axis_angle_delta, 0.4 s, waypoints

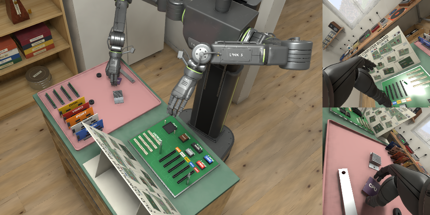R 359 -349 21, 0 0 -100, 90 43 0, 50, tips 13 9 104, 20 72 106, 5 70 105, -8 33 55, -18 33 50. L 515 111 330, 0 0 -100, -100 0 0, 81, tips 13 10 103, 18 -89 104, 3 -90 105, -11 -90 102, -24 -88 86. Base. Camera 1150 473 1202, -52 -35 -78, -61 79 4

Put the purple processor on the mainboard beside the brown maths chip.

right position: 0.0 0.0 -0.6; rotation: -0.33 -0.37 -0.87 0.6; gripper: 2.7; thumb: 0.0 0.5 0.0; index: 0.0 -0.8 0.0; middle: 0.0 -0.6 0.0; ring: 0.0 0.0 -0.1; little: 0.0 0.0 0.1
left position: 0.0 0.0 0.0; rotation: -0.77 -0.63 -0.08 0.1
base: 0.0 0.0 0.0
